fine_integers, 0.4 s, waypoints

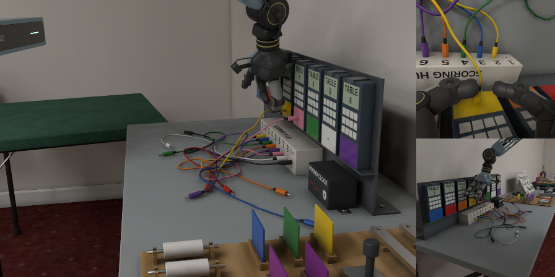R 814 150 130, 5 33 -94, -28 91 31, 17, tips 0 -21 158, 30 122 159, 0 19 160, -30 125 157. Base. Camera 704 -1193 411, -5 96 -27, 100 4 -3
81368,14992,13034,-4139,29751,4971,1715,0,-2133,15779,3034,12214,15932,0,1912,15999,-3034,12452,15679,0,0,0

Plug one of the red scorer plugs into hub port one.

76665,11237,13149,-2887,29926,4506,1892,0,-2181,15786,3034,12497,15653,0,1961,15998,-3034,12474,15654,7,0,-1
